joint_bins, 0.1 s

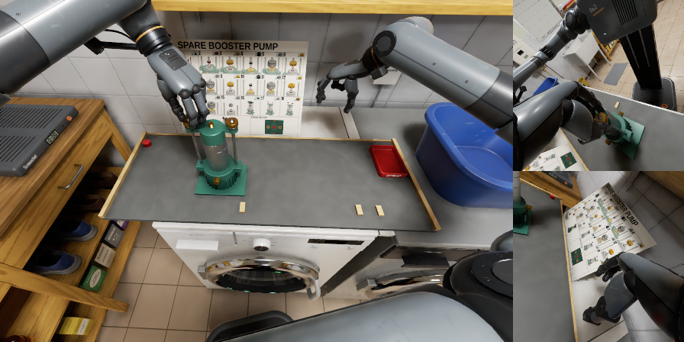R joints 42 79 -33 97 94 -61 -12, 624 -356 165, 0 -1 -100, 81 58 -1, 67, tips 16 5 124, 27 88 125, 6 89 125, -13 41 67. L joints 86 45 -60 79 130 -98 -78, 540 49 238, -1 0 -100, 74 68 0, 17, tips 20 -30 123, 25 -65 125, 6 -62 124, -13 -42 57. Torso joints 648. Base. Head -12 52. Camera 125 -16 546, 61 -13 -78, -21 -98 0

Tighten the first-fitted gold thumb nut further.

128 128 128 128 128 128 128 181 128 128 128 128 128 128 128 128 128 128 128 128 128 128 128 128 128 128 128 47 128 130 129 128 127 128 128 127 129 128 128 128 128 128 128 128 128 128
